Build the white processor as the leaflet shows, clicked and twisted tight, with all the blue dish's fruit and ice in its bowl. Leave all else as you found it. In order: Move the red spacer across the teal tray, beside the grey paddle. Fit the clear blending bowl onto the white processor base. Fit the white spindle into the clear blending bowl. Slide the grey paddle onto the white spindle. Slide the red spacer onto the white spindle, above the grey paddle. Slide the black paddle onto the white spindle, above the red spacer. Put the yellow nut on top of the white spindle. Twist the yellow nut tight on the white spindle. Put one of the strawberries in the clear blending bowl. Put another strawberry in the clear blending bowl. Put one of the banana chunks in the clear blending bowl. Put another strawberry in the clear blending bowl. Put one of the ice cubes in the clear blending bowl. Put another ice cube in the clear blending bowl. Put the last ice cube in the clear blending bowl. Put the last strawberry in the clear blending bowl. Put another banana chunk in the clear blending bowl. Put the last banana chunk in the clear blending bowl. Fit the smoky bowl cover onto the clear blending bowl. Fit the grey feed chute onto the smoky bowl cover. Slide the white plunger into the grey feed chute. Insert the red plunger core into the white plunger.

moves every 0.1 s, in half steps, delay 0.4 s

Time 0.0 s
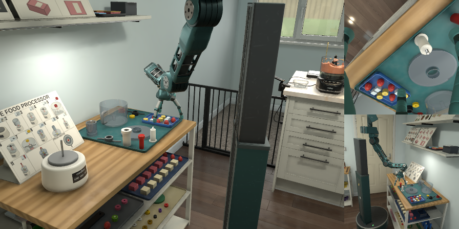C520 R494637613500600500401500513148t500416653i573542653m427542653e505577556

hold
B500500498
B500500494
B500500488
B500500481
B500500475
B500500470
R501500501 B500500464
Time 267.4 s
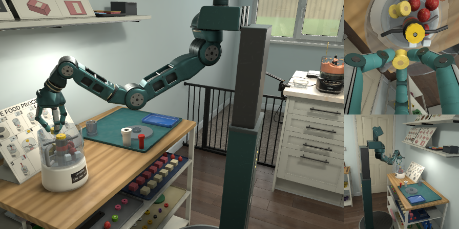C520 R394615505500600501600500506023t500480652i516509652m483510652e466588529

R499498501t500499500i499500500m501500500
R499496501i501500500m499500500
R500490500t500499500i501501500m499501500
R501470504t500498500i502501500m498501500
R501452513500502500500t500498500i502501500m498501500
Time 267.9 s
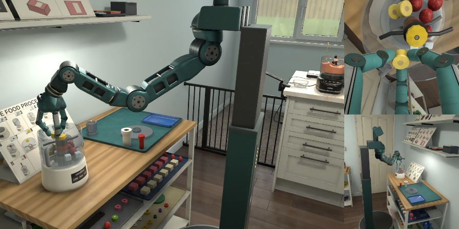C520 R394617505499600500600501506023t500479652i516509652m482510652e466589529

R502448552500512500500t500492500i509505500m493504500
R505454594499522499500t500486500i513508500m488507500
R506464619500528497500t500486500i514508500m487507500
R506474628501530499500
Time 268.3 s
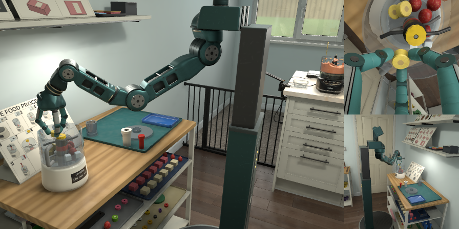C520 R394612506499600500600501506029t500476652i518511652m480511652e464586529

R510482629501532499500
R516486627501532499500
R520492625501532499500
R526498626500534500500
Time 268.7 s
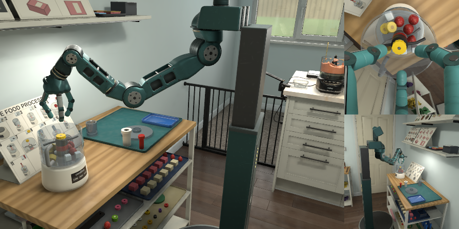C520 R395603526500600500599500489058t500462652i532518652m468518652e462588539

R533502625500534500500
R537508623501534499500
R543514621501534499500
R549522615500534497500
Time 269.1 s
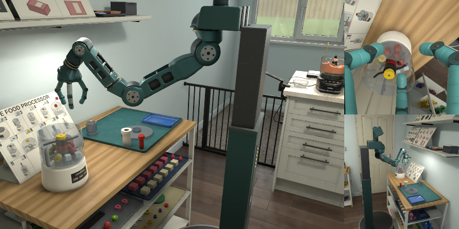C520 R399600553500600500594500465063t500460652i534520652m466520652e461591553

R553528611501534499500
R558534607501534499500
R565540603500534500500
R569544599500532500500
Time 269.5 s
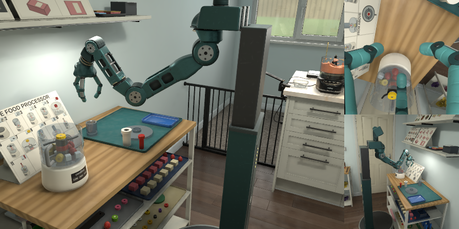C520 R409603580500600500582500442063t500460652i534520652m466520652e466597567

R573548591501532499500
R577554587501532499500
R579560583501530499500
R579564577501528499500
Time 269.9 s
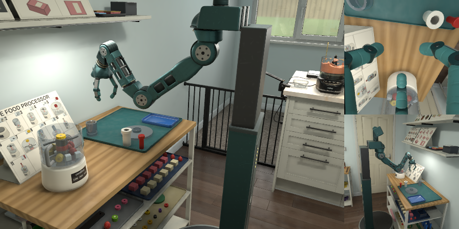C520 R422611603500600499564500423063t500460652i534520652m466520652e475605578

R575574570500526500500
R567586558500524500500
R551600543501518499500
R534604528501512499500
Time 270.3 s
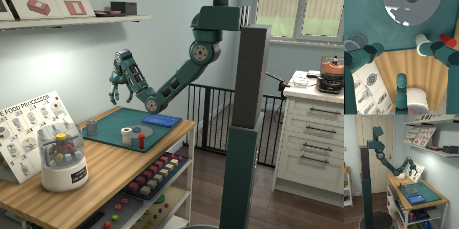C520 R439623621500600500545500411063t500460652i534520652m466520652e489614584

R518588513
R507562505
R500532500
hold
